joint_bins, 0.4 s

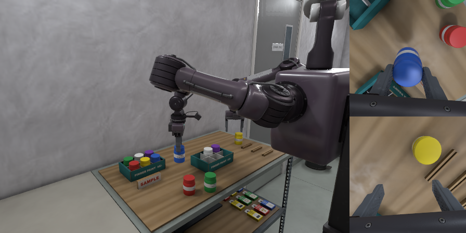R joints 109 30 -128 75 -66 23 -4, 582 -245 122, -1 0 -100, -66 -75 0, 80. L joints 118 47 -122 103 -75 15 12, 484 250 168, 0 0 -100, -75 66 0, 46. Torso joints 804. Base. Camera -253 769 553, 80 -54 -26, -57 -82 -2

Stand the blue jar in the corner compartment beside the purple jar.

123 140 126 107 123 131 96 185 114 72 149 125 136 133 185 94 128 128 128 128
